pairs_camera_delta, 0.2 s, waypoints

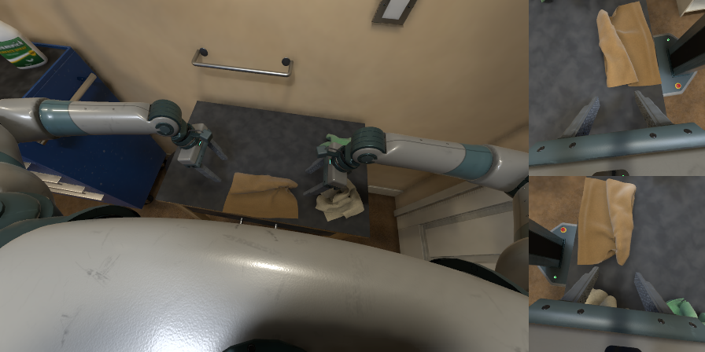R 157 22 686, -34 36 87, 17 -89 43, 80. L -159 -28 698, 33 44 83, -17 90 -41, 80. Base. Camera 1470, 0 -41 -91

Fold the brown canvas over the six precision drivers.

R: position x=-16 y=+17 z=-4 rotation rx=-0.1 ry=+3.2 rz=-2.6 grip=-29 | L: position x=+9 y=+19 z=-5 rotation rx=+0.4 ry=-2.7 rz=+1.2 grip=-22 | base forward=+0 left=+0 turn_left=+0.0
